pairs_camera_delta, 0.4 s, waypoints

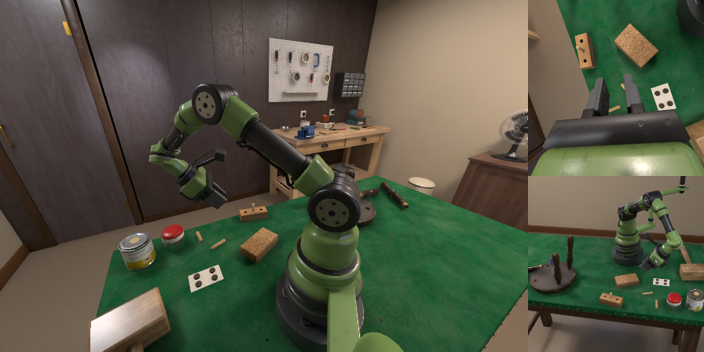R -127 63 538, 60 61 51, 27 45 -85, 26. Camera 441, 0 -91 -41

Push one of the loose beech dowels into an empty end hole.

position x=-22 y=+104 z=+25 rotation rx=+6.6 ry=-18.8 rz=-27.6
